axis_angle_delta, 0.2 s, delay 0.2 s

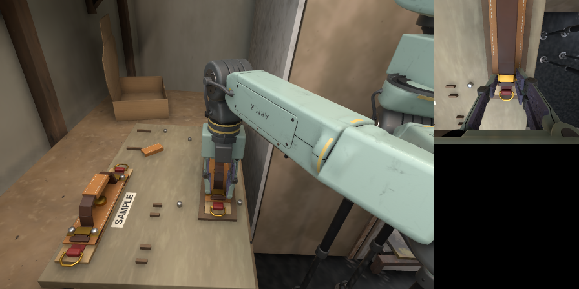R 580 -61 64, 0 0 -100, -98 18 0, 36. Base. Camera 684 340 436, -19 -82 -53, -98 19 6

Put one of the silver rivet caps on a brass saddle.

position: 0.1 0.0 1.8
base: 0.0 0.0 0.0
